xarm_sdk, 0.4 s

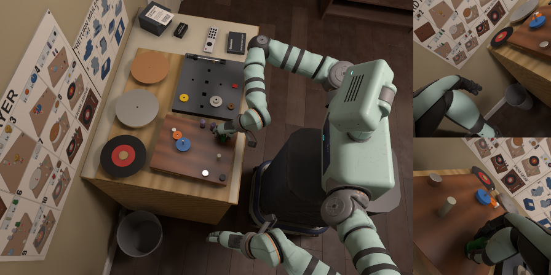R 483 -17 81, 0 0 -100, 100 1 0, 18, tips 14 22 106, 20 52 105, 5 53 106. L 430 359 192, 0 0 -100, -100 0 0, 81, tips 13 10 103, 18 -89 104, 3 -90 105. Base. Camera 521 422 1095, 2 -39 -92, -99 -16 4
right.set_servo_cartesian([482.8, -16.7, 81.0, -180.0, -0.2, 90.3])
right.set_gripper_position(186)
right.move_thumb(14.2, 22.2, 105.5)
right.move_index(20.1, 52.0, 105.3)
right.move_middle(5.2, 52.8, 105.5)
left.set_servo_cartesian([430.1, 359.0, 192.2, 180.0, 0.2, -90.0])
left.set_gripper_position(850)
left.move_thumb(12.7, 10.3, 103.3)
left.move_index(17.8, -89.0, 104.3)
left.move_middle(3.4, -89.5, 105.2)
base.move(0.0, 0.0, 0.0)

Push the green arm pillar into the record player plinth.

right.set_servo_cartesian([482.7, -16.9, 81.3, -179.9, -0.2, 90.3])
right.set_gripper_position(294)
right.move_thumb(14.4, 16.4, 104.5)
right.move_index(20.1, 59.4, 105.2)
right.move_middle(5.2, 60.1, 105.4)
left.set_servo_cartesian([430.1, 359.0, 191.9, 179.9, 0.3, -90.0])
base.move(0.1, 0.1, 0.0)
